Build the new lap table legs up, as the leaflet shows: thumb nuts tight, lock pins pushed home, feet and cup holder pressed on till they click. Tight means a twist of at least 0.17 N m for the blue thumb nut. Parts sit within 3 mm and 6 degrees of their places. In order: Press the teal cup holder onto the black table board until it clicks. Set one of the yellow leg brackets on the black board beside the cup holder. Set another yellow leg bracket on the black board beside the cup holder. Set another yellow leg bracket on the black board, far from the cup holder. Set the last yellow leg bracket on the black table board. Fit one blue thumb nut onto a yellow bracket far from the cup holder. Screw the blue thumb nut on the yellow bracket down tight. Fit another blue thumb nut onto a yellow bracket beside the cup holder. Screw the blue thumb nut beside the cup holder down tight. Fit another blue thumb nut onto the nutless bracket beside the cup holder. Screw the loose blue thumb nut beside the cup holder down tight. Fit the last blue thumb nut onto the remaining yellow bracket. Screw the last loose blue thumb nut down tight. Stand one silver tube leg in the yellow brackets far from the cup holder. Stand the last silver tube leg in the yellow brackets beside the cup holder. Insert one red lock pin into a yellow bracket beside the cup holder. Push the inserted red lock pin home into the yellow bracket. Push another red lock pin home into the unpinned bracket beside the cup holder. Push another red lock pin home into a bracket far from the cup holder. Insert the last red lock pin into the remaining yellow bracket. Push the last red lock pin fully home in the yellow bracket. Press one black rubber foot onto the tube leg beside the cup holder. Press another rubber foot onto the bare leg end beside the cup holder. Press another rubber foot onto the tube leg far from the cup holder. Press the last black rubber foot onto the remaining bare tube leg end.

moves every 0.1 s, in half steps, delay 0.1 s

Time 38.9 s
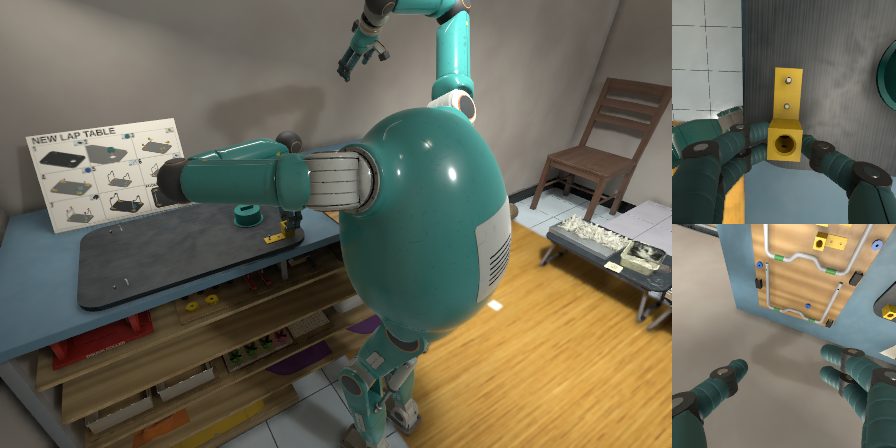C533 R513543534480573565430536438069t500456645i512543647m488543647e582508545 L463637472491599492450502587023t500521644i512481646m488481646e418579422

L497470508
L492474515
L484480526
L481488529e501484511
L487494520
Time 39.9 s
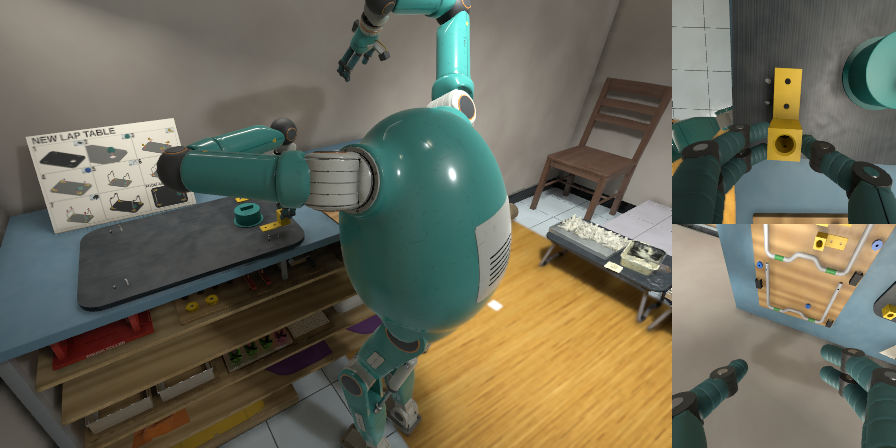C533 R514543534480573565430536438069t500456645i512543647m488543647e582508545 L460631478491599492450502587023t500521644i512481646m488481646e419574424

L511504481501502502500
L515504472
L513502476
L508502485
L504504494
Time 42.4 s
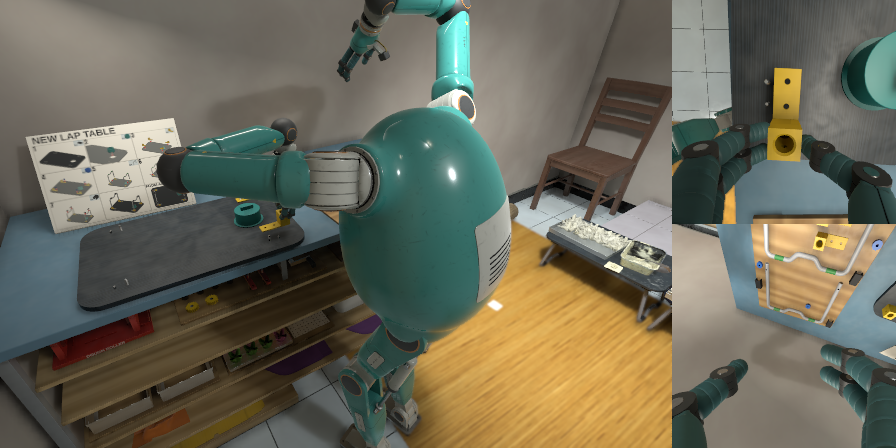C533 R514543534480573565430536438069t500456645i512543647m488543647e582508545 L459631478490599492451502587023t500521644i512480646m488481646e419575424

L501500497
L505502493
L513502482500502500500
L518502473
L513502478
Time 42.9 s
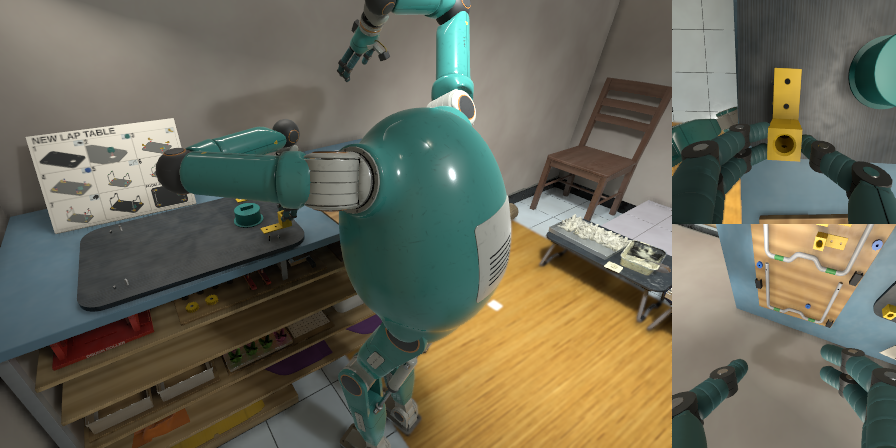C533 R514543534480573565430536438069t500456645i512543647m488543647e582508545 L462631474490599492452502587023t500521644i512480646m488481646e418575423

L509502487
L504504494
L502506499
L500508500
L500510500
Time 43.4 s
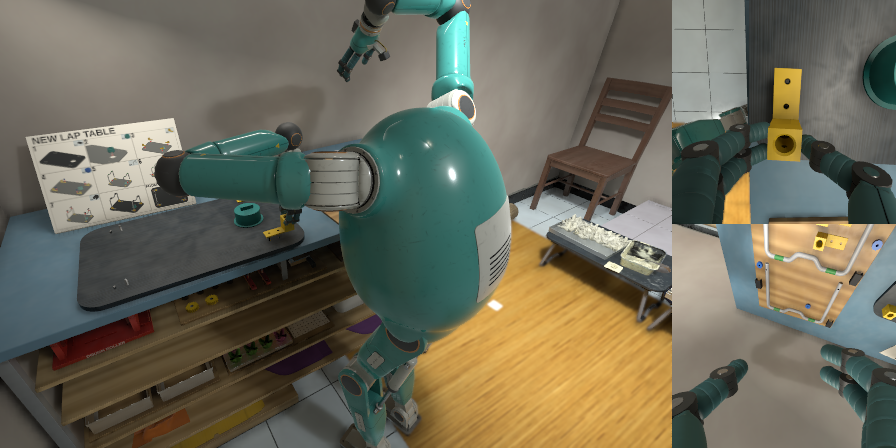C533 R514543534480573565430536438069t500456645i512543647m488543647e582508545 L463632472490599492452502587023t500521644i512480646m488481646e418576422

L500514500
L500518500
L500520500
L500520500
L500512500
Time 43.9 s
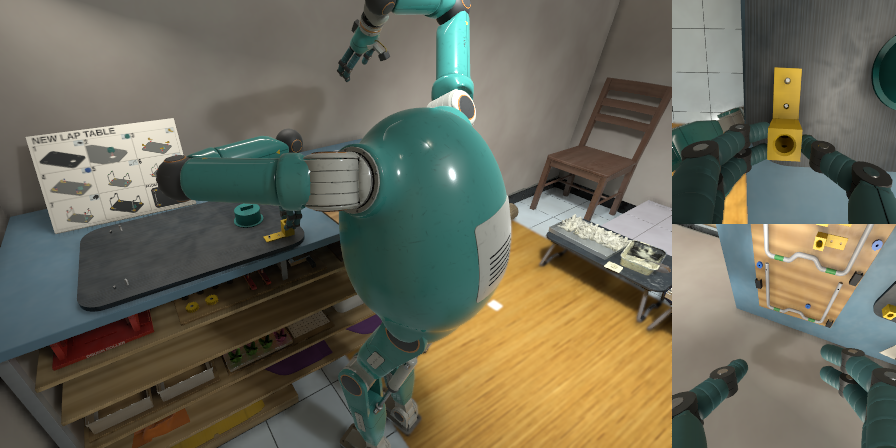C533 R514543534480573565430536438069t500456645i512543647m488543647e582508545 L463637472490599492452502587023t500521644i512480646m488481646e418579422

hold
hold
R499500525503492492500
R497500553505482484500
R495500580509468473500
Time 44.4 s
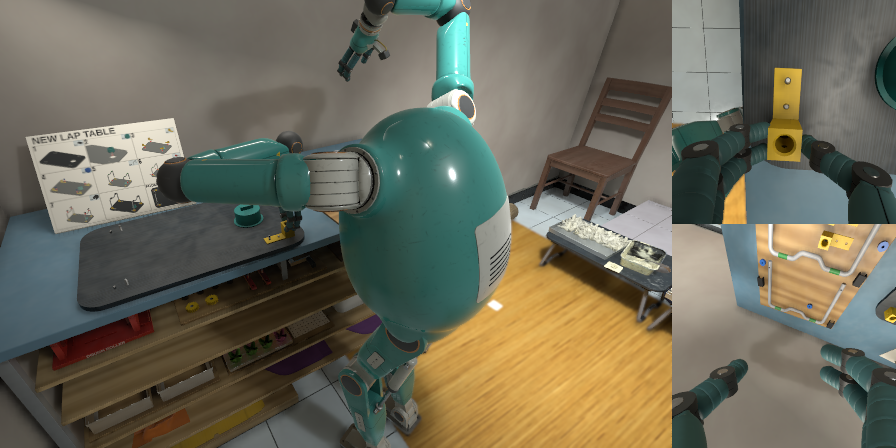C533 R513543538480573565435539435069t500456645i512543647m488543647e583509546 L463638472490599492452502587023t500521644i512480646m488481646e418579422

R494500597513456462500
R495500594514452457500
R498500572516450456500e522524513
R502498508516450456500
R506498439515450459500
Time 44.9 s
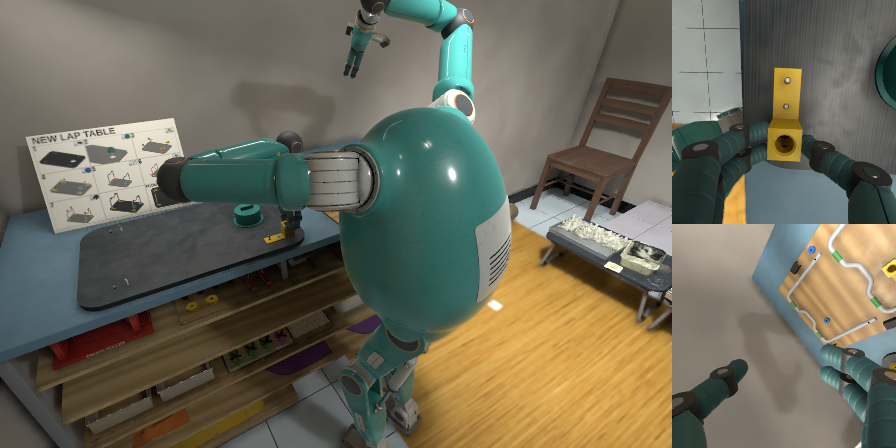C533 R513543558480574565491564424069t500456645i512543647m488543647e590518553 L463638472490599492452502587023t500521644i512480646m488481646e418579422

R506498403515452459500
R507500401515454459500
R505500420510466471500
R506500444506480481500
R503500470502490490500
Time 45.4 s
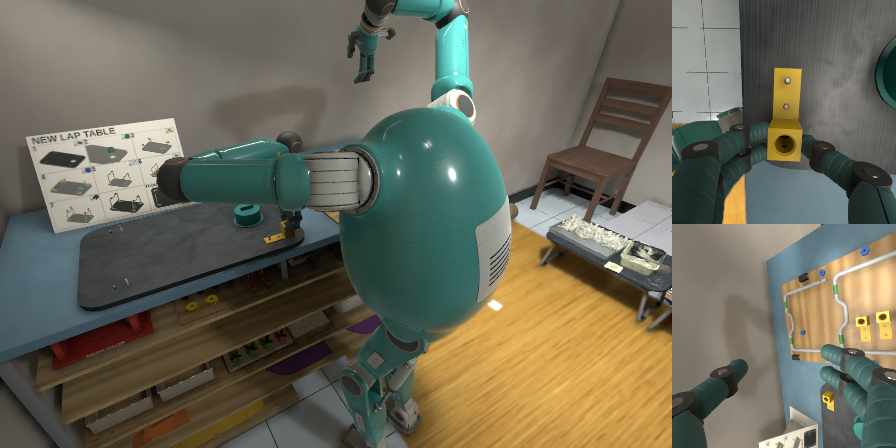C533 R514543535480572566537568437069t500456645i512543647m488543647e582510547 L463638472490599492452502587023t500521644i512480646m488481646e418579422

hold
hold
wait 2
Lt500478491i500519492m500520492
Lt500492498i500507498m500507498
L501498502t500501500i500499500m500499500
